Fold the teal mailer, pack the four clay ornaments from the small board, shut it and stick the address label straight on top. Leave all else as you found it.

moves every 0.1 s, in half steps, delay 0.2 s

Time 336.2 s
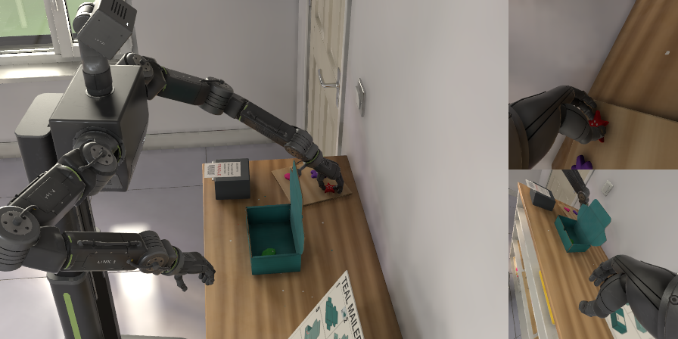C537 R463800533504600504579495562036t513515604i517564605m504563605r489564602l477566592e387721487 L556848680505598520403501523027t514477604i519428605m505446605r492466553l483466547e467777704

hold
Lt499490497r500500498l500500498
L493488504
L487462506
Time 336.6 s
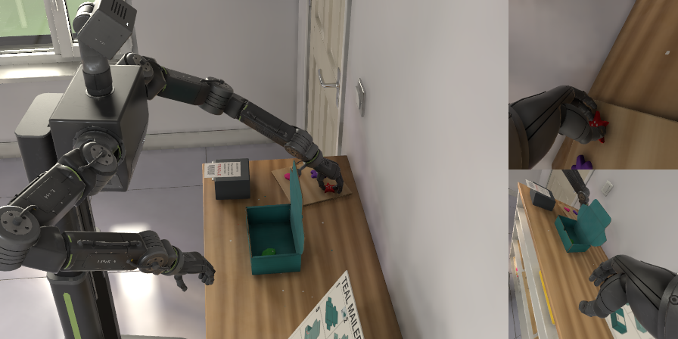C537 R463800533504600504579495562036t513515604i517564605m504563605r489564602l477566592e387721487 L556848680505598520403501523026t514477604i519429605m504446606r492466551l482467545e467777704

L465444508500506500500t498491497r500499498l500499499
L429444512500514500500t498492498e452464580
L395456518500520500500t498491498e432458595
L375466521501524502500r500499499l500499499
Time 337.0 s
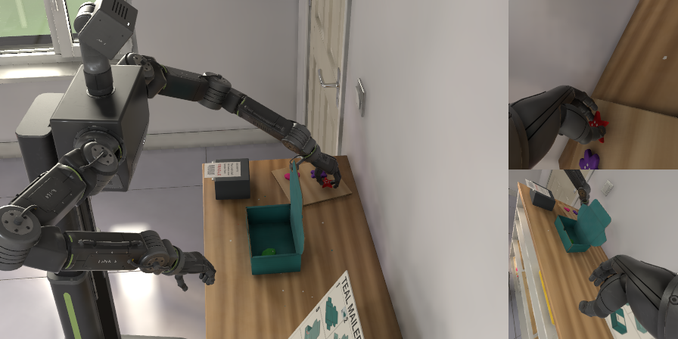C537 R463800533504600504579495562036t513515604i517564605m504563605r489564602l477566592e387721487 L553842681505598520403500525024t514477604i519434605m504446606r492466549l482466543e465775708

L368472519499526502500
L368474513499528502500
L378474489499530502500
L391472454499534502500
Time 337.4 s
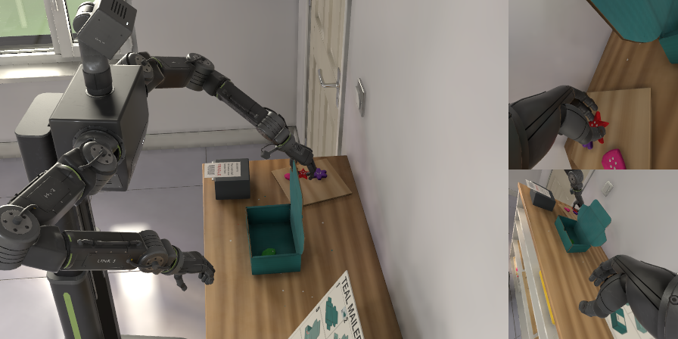C537 R463800534504600504579495562036t513515604i517564605m504563605r489564602l477566592e387721487 L530836684509598520408501540024t513477604i519434605m504447606r492465547l482465542e449765727

L408474420499538502500
L425476399499538502500
L446482386499536502500
L471486377499530502500
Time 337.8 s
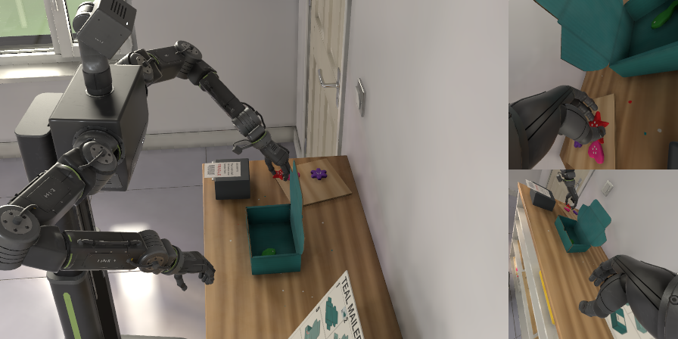C537 R463800534504600503579495562036t513515604i517564605m504563605r489564602l477566592e387721487 L513831673513598517419500559024t513477604i519434605m504447606r492465547l482465542e443761732

L492490371500524500500e558546450
L506494369500520500500t498494498i500499500m501508496r499499499
L512494369500518500500t498497499i500497500m501506497r499500500l500500501
L513496371498518501500r500500501l500501502
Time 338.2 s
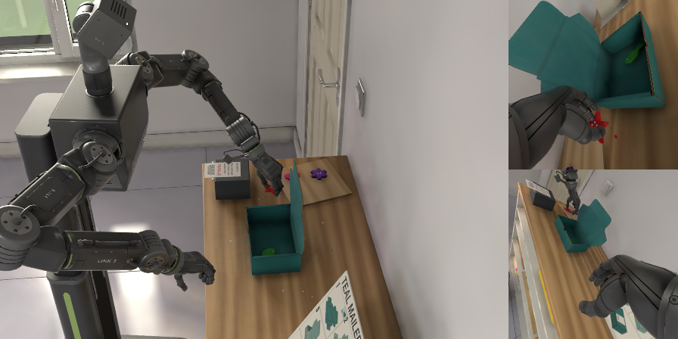C537 R463800534504600503579495562036t513515604i517564605m504563605r489564602l477566592e387721487 L511830651515598515429500571025t513477604i519434605m505447606r492464547l482465542e451769724

L513496371498518501500t499494499
L513498371499518498500t499492498i500501500r500500501
L511514387499516498500t500490498m499506498l501500500
L508548410499512498500t500489497i500502500m499507497r500500499
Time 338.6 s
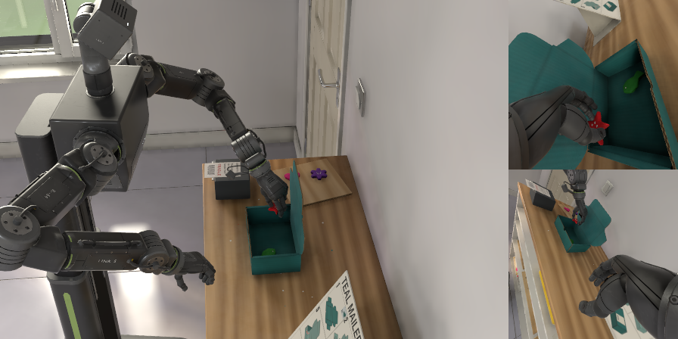C537 R463800533504600503579495562036t513515604i517564605m504563605r489564602l477566592e387721487 L514829628516598513437499578027t512479605i519431605m506447605r492464548l482466544e463777709

L504576443500508500500i500502500m499508497l500499499e510534441
L500590473t500489497m500509496r500499499e497534459
L498584494498502499500t500490498e488528474
L497570503
